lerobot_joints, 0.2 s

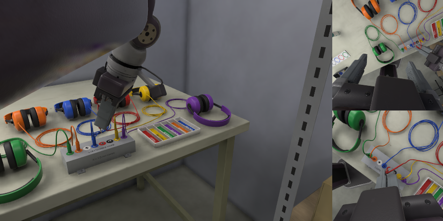R joints -7 35 73 53 63 28 -137, 420 -54 93, 4 42 -91, 100 -9 0, 7. L joints -12 23 21 104 0 32 12, 423 112 294, 0 0 -100, 0 -100 0, 94. Torso joints 820. Camera -59 -245 328, 92 9 -39, 10 -100 0
{"right_j1.pos": -6.7, "right_j2.pos": 35.2, "right_j3.pos": 73.1, "right_j4.pos": 52.6, "right_j5.pos": 62.8, "right_j6.pos": 27.8, "right_j7.pos": -136.9, "right_grip.pos": 7, "left_j1.pos": -12.1, "left_j2.pos": 23.2, "left_j3.pos": 20.9, "left_j4.pos": 104.2, "left_j5.pos": -0.1, "left_j6.pos": 31.8, "left_j7.pos": 12.1, "left_grip.pos": 100, "t1.pos": 820.5}

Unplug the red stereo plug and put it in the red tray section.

{"right_j1.pos": -9.2, "right_j2.pos": 35.8, "right_j3.pos": 65.9, "right_j4.pos": 57.9, "right_j5.pos": 56.1, "right_j6.pos": 26.1, "right_j7.pos": -126.2, "right_grip.pos": 0, "left_j1.pos": -12.0, "left_j2.pos": 23.2, "left_j3.pos": 20.9, "left_j4.pos": 104.2, "left_j5.pos": 0.0, "left_j6.pos": 31.8, "left_j7.pos": 12.0, "left_grip.pos": 100, "t1.pos": 820.5}
